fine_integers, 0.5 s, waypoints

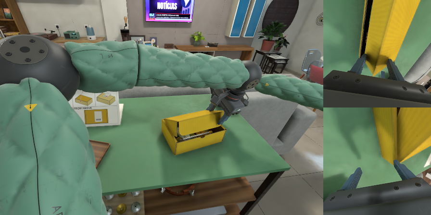R 856 -31 64, 7 45 -89, -31 86 41, 91. L 736 19 129, 28 10 -95, 89 33 30, 58. Camera 249 258 498, 82 -2 -57, -1 -100 3
85604,-3142,6431,-4419,28966,6701,9140,73611,1895,12914,16825,24113,3686,5809

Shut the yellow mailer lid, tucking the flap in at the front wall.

85590,-3068,4891,-4600,29086,5883,9025,72600,1557,9972,16935,24223,3555,5769
